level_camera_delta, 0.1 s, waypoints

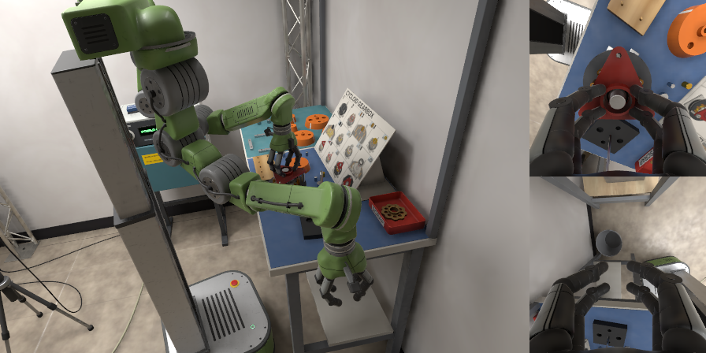R 110 628 454, 10 99 2, -98 10 -15, 25, tips 18 -20 146, 18 21 147, -18 21 147, -18 -20 147. L 6 636 983, 0 100 0, 78 0 63, 32, tips 19 24 146, 18 -24 146, -18 -25 146, -18 25 146. Base. Camera 759, -6 56 83, 99 11 0

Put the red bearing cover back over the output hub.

R501500500499500501500i500500500m500500500r500500500 L500503500500499499486t500485494i502524491m502525491r502476491 B500500500
